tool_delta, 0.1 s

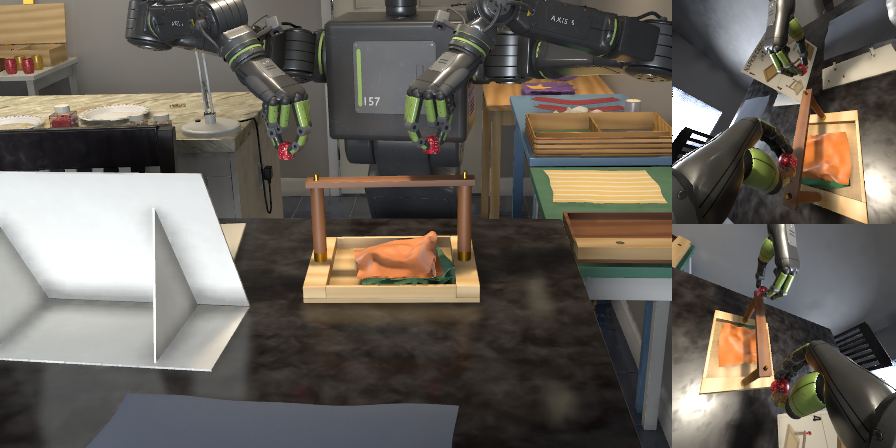R -93 341 1282, 0 100 0, 80 0 -60, 16, tips 15 30 124, 24 59 125, 5 63 125, -10 43 56, -22 42 51. L 135 342 1276, -1 100 0, 85 1 52, 17, tips 14 -31 124, 24 -62 125, 6 -64 125, -10 -43 56, -22 -42 51. Base. Camera 1482, -2 35 94, 100 4 0

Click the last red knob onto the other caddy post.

R511536504499500500485t501518494i499493498m500488494r500500500l501499500 L457515505500499498485t503477492i498510497m500512495r500500500l500500500 B500500500
